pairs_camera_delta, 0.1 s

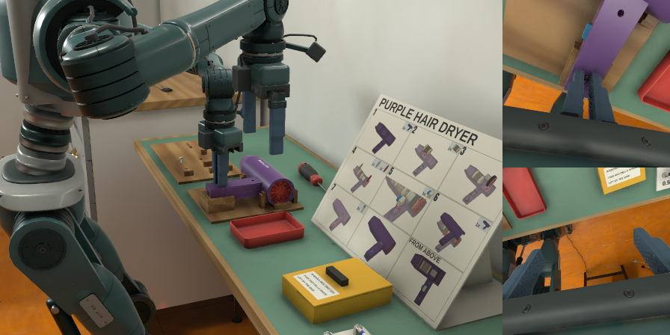R 17 -51 983, 0 94 34, 34 32 -88, 110. L -67 25 1332, -1 94 33, 55 28 -78, 8. Base. Camera 543, 0 -94 -34

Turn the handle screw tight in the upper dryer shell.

R: position x=+0 y=+0 z=+0 | L: position x=-1 y=+0 z=+0 rotation rx=-0.1 ry=+27.9 rz=+9.6 grip=-7 | base forward=+0 left=+0 turn_left=+0.0
